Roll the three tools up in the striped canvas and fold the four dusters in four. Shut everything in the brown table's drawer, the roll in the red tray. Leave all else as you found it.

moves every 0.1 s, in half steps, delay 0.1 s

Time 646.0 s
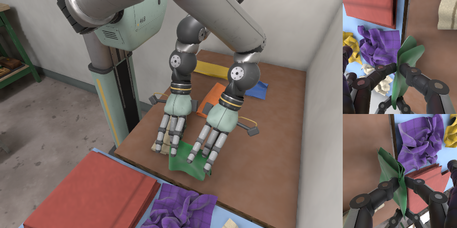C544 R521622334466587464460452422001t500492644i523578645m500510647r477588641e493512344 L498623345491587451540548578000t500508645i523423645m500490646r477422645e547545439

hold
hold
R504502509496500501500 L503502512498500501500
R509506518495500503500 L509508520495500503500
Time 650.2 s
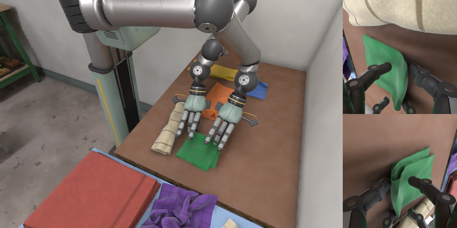C544 R538650366463583459462446425025t500478645i523603629m500521647r477602629e518538372 L515651376488583446539554575025t500522645i523400632m500480647r477398629e568563470

R503496510511500495500 L502496506509502496500
R503498512513500493500 L503498510511502495500e490478476
R503498512513500493500 L505498511513500493500
R504498514513500493500 L505496511513500493500i500497498
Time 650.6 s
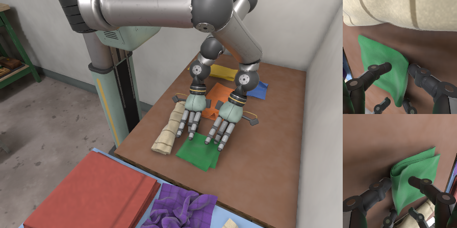C544 R539649367466587465460452422025t500478645i523603629m500521647r477602629e516536368 L516650378490587452541548578025t500522645i523401632m500480647r477397629e567560466

R505498513513500493500 L503498512513500493500
R505500513514500492500 L505498511514500492500i500496496
R503500512514500492500 L505500513514500492500i500498498
R503500512513500493500 L504500514513498493500
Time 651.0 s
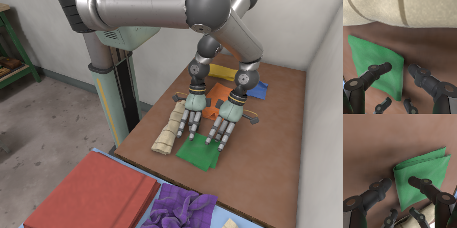C544 R540649370471592474458463417025t500478645i523603629m500521647r477602629e513534362 L517650380495592461543537582025t500522645i523399631m500480647r477397629e565556461

R505500513513502495500 L504498514513498493500
R506498515513500495500 L505498513513500493500
R503498512513500493500 L505500513513500493500
R504496514513500493500 L506496515514500492500
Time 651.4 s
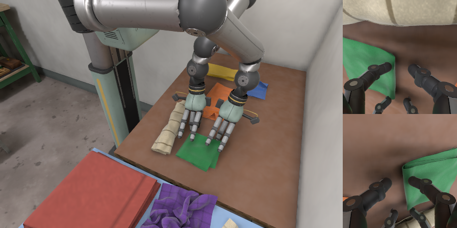C544 R542650373475595483456473414025t500478645i523603629m500521647r477602629e510534357 L518651383500595470545527585025t500522645i523398629m500480647r477397629e562553457

R504492514513500493500 L506490515515500494500
R506484515514500492500e480504472 L505482513513500493500
R506476515513500493500e477506469 L506476515513500493500
R504474514511500495500 L504474514513500495500
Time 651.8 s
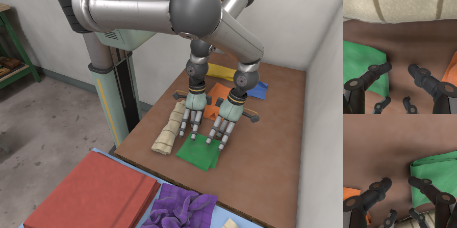C544 R543648376481598493455484412025t500478645i523603629m500521647r477602629e506533351 L520649386505598480546516588025t500522645i523398629m500480647r477397629e559550452

R503478512509500496500 L505476511509500496500
R503484510507500496500 L502484508505500497500
hold
hold
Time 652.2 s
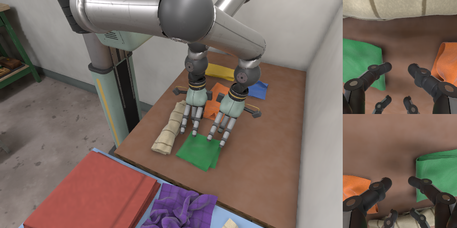C544 R544644378484599500454493411025t500478645i523603629m500521647r477602629e502532346 L521645388509599487546508588025t500522645i523398629m500480647r477397629e557546450

R501498502
hold
R500494508t500497500m500503500 L501494510t500503500m500497500
R505486519502500499500t500493500m500506500 L506486521501500498500t500507500m500493500
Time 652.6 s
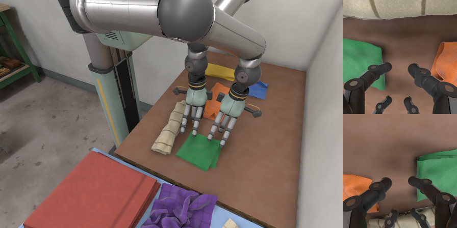C544 R544643378484599500454493411025t500478645i523603629m500521647r477602629e502532346 L521645388509599487546507588025t500522645i523398629m500480647r477397629e557546450

R511478534504500499500t500490500m500509500 L511476536503500495500t500509500m500491500e507468511
R517472551506500498500t500492500 L514470554505500495500e511444518
R520472563506500498500 L519472565507498496500t500505500e518450528
R524478568508500498500 L523480573507498496500m500498500e516454531
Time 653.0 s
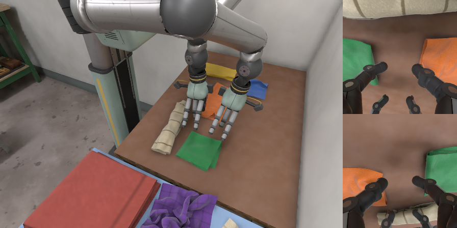C544 R547639385485599503454496411040t500471645i523603629m500528647r477602629e504531348 L523640395512599489547504588039t500529645i523398629m500472647r477397629e559539453

R525492572 L525490574505500495500e517456535
R525500574 L525500574e524472543
R525508574502502501500 L525508574
R525512574 L527512573
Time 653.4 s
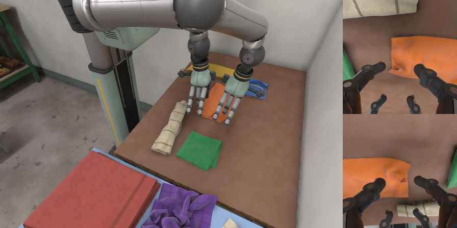C544 R552637400485599506454499411044t500468645i523603629m500530647r477602629e510531357 L529638411515599493546500589043t500531645i523398629m500470647r477397629e563530461

R523516573 L524518570499500498500
R522522571 L526522568
R520524561 L524524560e530526558
R513524544 L517524543
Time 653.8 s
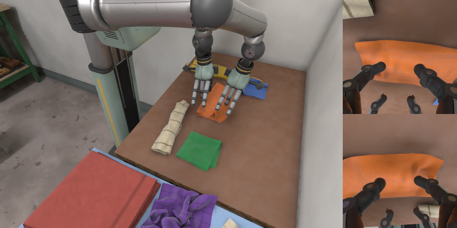C544 R558641416484598508454499411044t500468645i523603629m500530647r477602629e517536369 L535642427515598492546500589044t500531645i523398629m500470647r477397629e570532473

R509518527 L509520527
L503508510
L498500501
hold
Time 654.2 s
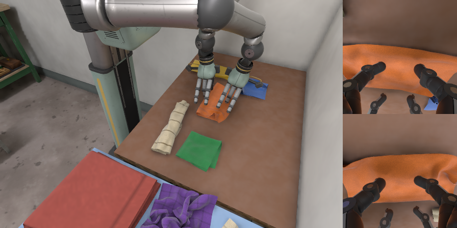C544 R560645423484598508454499411044t500468645i523603629m500530647r477602629e520540376 L538646434515598492546500589044t500531645i523398629m500470647r477397629e573536480

hold
hold
hold
L498498499
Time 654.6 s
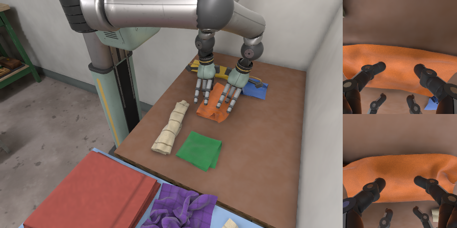C544 R560645423485599508454500411044t500468645i523603629m500530647r477602629e519540376 L538646433516598492546500589044t500531645i523398629m500470647r477397629e573536479

L497498497
hold
hold
hold
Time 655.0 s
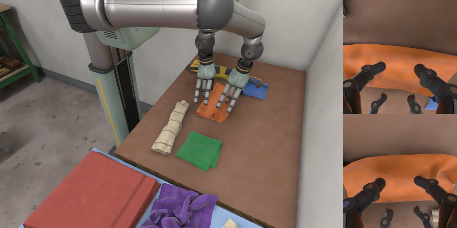C544 R560645423485599508454500411044t500468645i523603629m500530647r477602629e519540376 L538646433516598492546500589044t500531645i523398629m500470647r477397629e573536479

R498502499 L498502501
R496506501 L499506502
R496510501 L499510502
R496514501 L498512501
R496514501 L498514501
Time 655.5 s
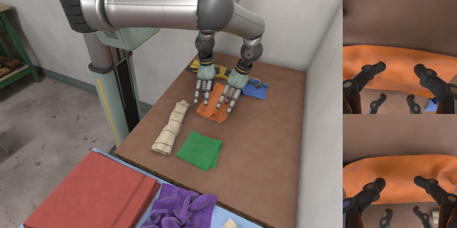C544 R560646423485599508454500411044t500468645i523603629m500530647r477602629e520541376 L538647433516598492546500589044t500531645i523398629m500470647r477397629e573537479

R497514503 L497514503
R497514503 L497514503
R496514501 L499514502
R496510501 L499512502
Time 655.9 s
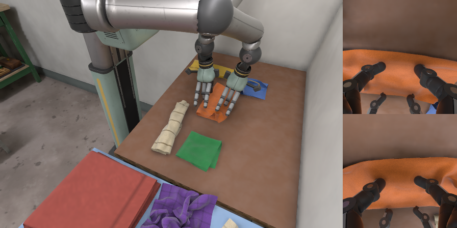C544 R560650423485599508454500411044t500468645i523603629m500530647r477602629e520543376 L538651434515598492546500589044t500531645i523398629m500470647r477397629e573540479

R496508501 L498508501
hold
R498500499
hold
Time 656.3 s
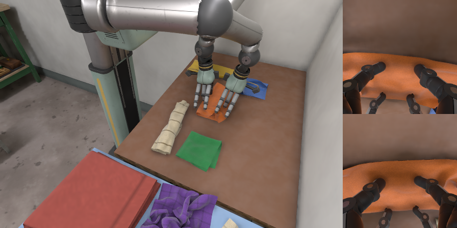C544 R560652423485599508454500411044t500468645i523603629m500530647r477602629e520544377 L538653434515598492546500589044t500531645i523398629m500470647r477397629e573542479

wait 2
R498500501 L498500501
R496502501 L498502501
R496504501 L498504501
R496506499 L498504501
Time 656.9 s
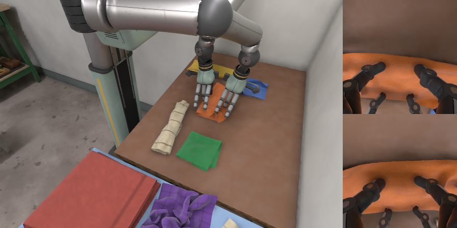C544 R559652424485599508454500411044t500468645i523603629m500530647r477602629e520545377 L538653434516598492546500589044t500531645i523398629m500470647r477397629e573542479

R496506499 L498504501
hold
hold
Lm500499501
R498504499499498502500
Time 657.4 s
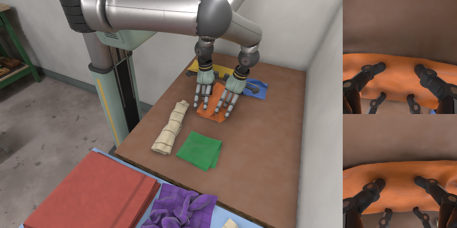C544 R559653423485599508453500412044t500468645i523603629m500530647r477602629e520545376 L538654434516598492546500589043t500532645i523398629m500471646r477397629e573542479

hold
hold
R496504499 Lm500498501
Rt500502500m500497500 Lt500497500m500501501
Rt500505500m500495500 Lt500495500m500504501
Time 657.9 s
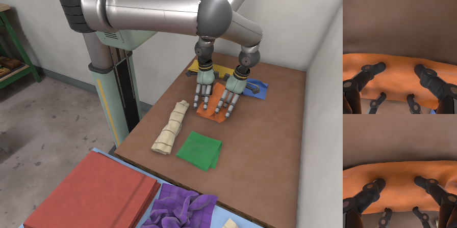C544 R560653423485598508454500411044t500468645i523603629m500530647r477602629e520545377 L538654434515598492546500589044t500532645i523398629m500471646r477397629e573542479

Rm500495500
Rm500495500 Lt500495500m500505500
Rt500505500m500495500 Lt500495500m500505500
Rm500495500 Lt500495500m500505500
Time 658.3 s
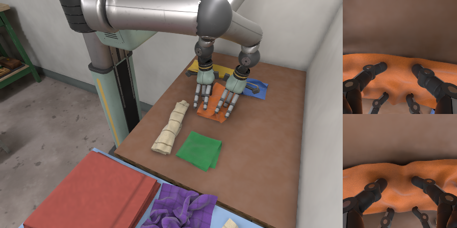C544 R560653424485598508454500411036t500471645i523603629m500525647r477602629e520545377 L538653433515598491546501589036t500527645i523398629m500473646r477397629e573542479

Rt500504500m500495500 Lt500495500m500505500
Rt500504500m500495500 Lt500495500
Rt500504500m500495500 Lt500495500m500504500
Rt500504500m500495500 Lt500495500m500504500
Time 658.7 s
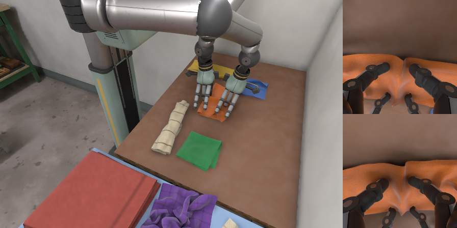C544 R560653424484598508454500411028t500474645i523603629m500520647r477602629e520545377 L538654434516598492546500589027t500522645i523398629m500477646r477397629e573542479

Rt500504500m500495500 Lt500495500m500504500
Rt500504500m500495500 Lt500495500m500504501
Rm500495500 Lt500495500m500504501
Rt500504501m500495500 Lt500495500m500504500
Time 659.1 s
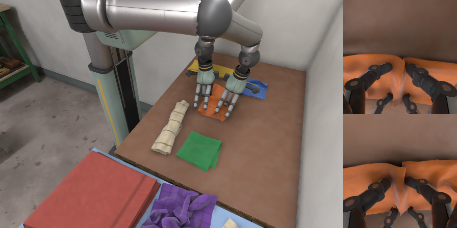C544 R560653424484598508454500411019t500478644i523603629m500514647r477602629e520545377 L538654434516598492546500589019t500518645i523398629m500481646r477397629e573542479

Rm500495500 Lt500495500m500505500
Rt500504501m500495500 Lt500495500m500505500
Rt500505500m500494500 Lt500495500
Rt500505500m500494500 L498504501t500495500m500504500
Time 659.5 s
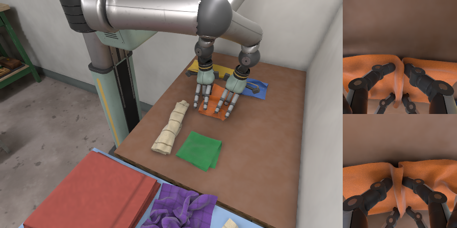C544 R560652424484598508454500411011t500480645i523603629m500509647r477602629e520545377 L538654434516598492546500589009t500513645i523398629m500486646r477397629e573542479

Rt500506500m500494500 Lt500495500m500504500
R496504499m500494500 Lt500495500m500504500
Rt500503499m500495498 Lt500495500m500504500
Rt500509496i500498502m500486493r500497503 Lt500499500m500505500
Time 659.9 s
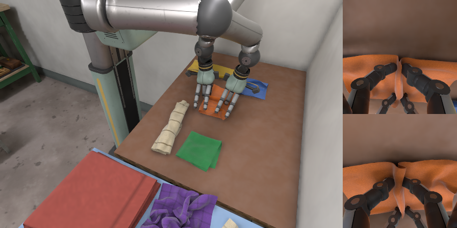C544 R560652424484598508454500411004t500484646i523603629m500505648r477602629e520545377 L538653434516598492546500589003t500509645i523398629m500488647r477397629e573542479

Rt500515494i500495505m500478488r500495505 Lt500496498m500507498r500501501
Rt500517493i500492506m500476486r500494505 L498504501t500490495i500505504m500516493r500504504
Ri500493506r500494505 Lt500484492i500506505m500523488r500506505
Ri500494505r500494505 Lt500484492i500506505r500506505
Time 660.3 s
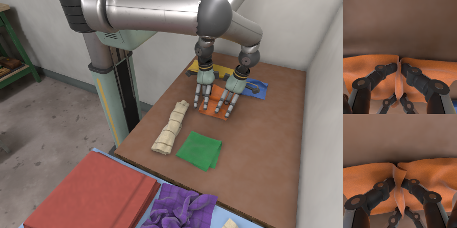C544 R559653424484598508454500411000t500485645i523597634m500503646r477597634e520545377 L538653434516598492546500589001t500509645i523400631m500490646r477399630e573542479

Ri500493505r500493505 Li500506505r500506505
Li500506505r500506505
R498504499r500495504 Li500507505r500507505
Ri500496503r500494503 Li500507504r500507505
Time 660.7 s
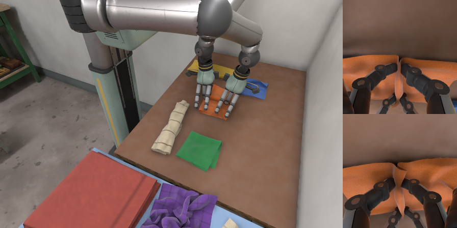C544 R559653424484598508454500411000t500485645i523589640m500503646r477590639e520545377 L538653434516598492546500589001t500508645i523406637m500490646r477406636e573542479

Ri500495503r500495503 L498504501i500506504r500504503
Ri500496502 Li500506504r500504503
Ri500499500r500495502 Li500507504r500502501
R496506499i500499500r500496502 Li500503502r500501500
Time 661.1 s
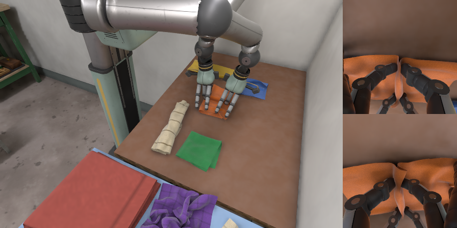C544 R559653424484598508454500411000t500485645i523584643m500503646r477585642e520545377 L538654434516598492546500589001t500508645i523414642m500490646r477412640e573542479

Ri500497501r500496502 Lr500499499
R498504499i500496502m500477487r500496502 Li500501500
Ri500495502 Li500500499
Ri500495502
Rr500498501 Li500502501
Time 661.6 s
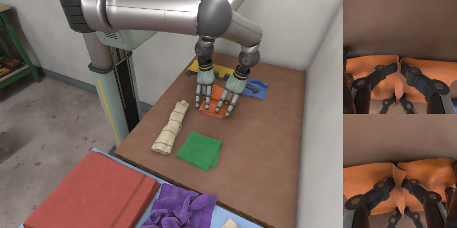C544 R559653424484598508454500411000t500485645i523581644m500503646r477580644e520545377 L538654434516598492546500589001t500508645i523418643m500490646r477416643e573542479

Li500505502
hold
hold
R496500499 L498500501
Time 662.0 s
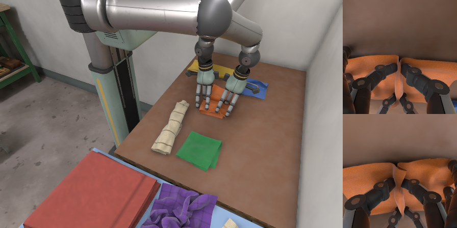C544 R559653424484598508454500411000t500485645i523578645m500503646r477578645e520545377 L538654434516598492546500589001t500508645i523421645m500490646r477416643e573542479

R496496499 L498496501
R498490501 L498490501
R498482501 L498482501
R496478501 L496480501
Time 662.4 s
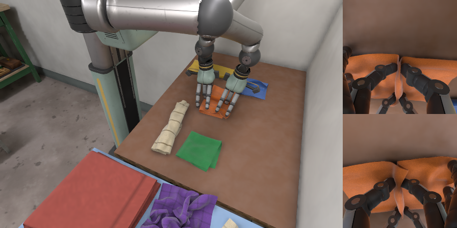C544 R560651423484598508454499411000t500485645i523578645m500503647r477578645e520544377 L538652434515598492546500589001t500508645i523422645m500490646r477416643e573542479

R498480501 L496480501
R498484501 L498484499
R498488501 L498490499
L498494499
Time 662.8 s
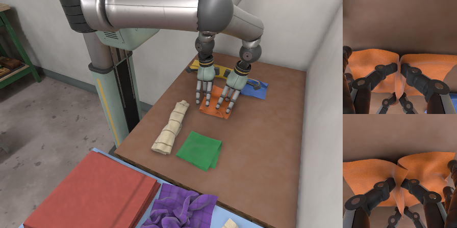C544 R559648424484598507454499411000t500485645i523578645m500503647r477578645e520542376 L538648434516598492546500589001t500508645i523422645m500490646r477416643e573539480

R498498499
hold
hold
hold
R498490501 L498490501
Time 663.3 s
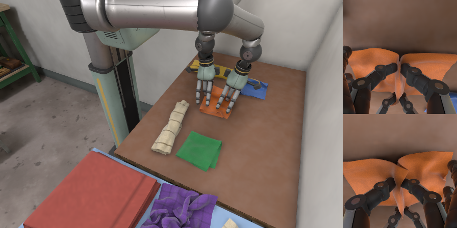C544 R559647423484598507454499411000t500485645i523578645m500503647r477578645e520541376 L538648434516598492546500589001t500508645i523422645m500490646r477416643e573538480

R498480501 L496480501498500501500
R498468501498502501500 L496470501
R498460501 L498462501498500501500
R498456501498500501500 L498458499497500503500
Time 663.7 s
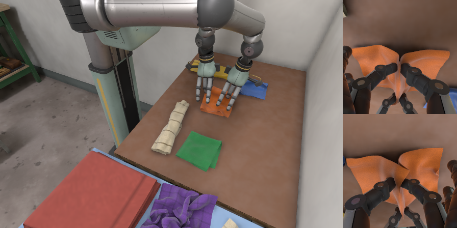C544 R559642423484598507454498411000t500485645i523578645m500503647r477578645e520539376 L538643434515598491546501589001t500508645i523422645m500490646r477416643e573536481

R498458499496500501500 L496458499497500503500
R498458499494500502500 L496458499497500503500e499468521
R498458499495500503500 L495458497495500503500
R497456495493500504500e499464521 L494458493493500504500
